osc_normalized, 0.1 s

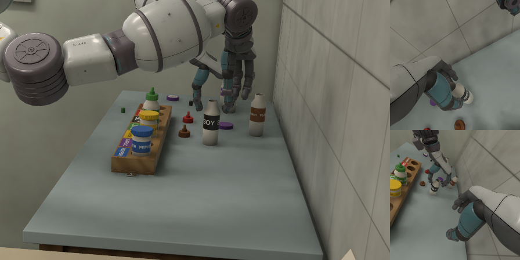R 878 -1 218, 0 0 -100, 23 97 0, 64, tips 22 16 154, 34 100 155, 9 100 155. L 788 241 119, 0 0 -100, -96 -28 0, 57, tips 21 -19 153, 34 -96 155, 9 -97 155. Base. Camera 1040 -1432 554, -17 94 -29, 98 20 7

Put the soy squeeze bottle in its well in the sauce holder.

[0.000, 0.000, 0.000, 0.000, 0.000, 0.000, -0.08, 0.000, 0.000, 0.000, 0.000, 0.000, 0.000, 0.000, 0.000, 0.000, -0.003, -0.005, -0.030, 0.000, 0.000, 0.000, 0.04, 0.000, 0.000, 0.000, 0.000, 0.000, 0.000, 0.000, 0.000, 0.000, 0.000, 0.000, 0.000]
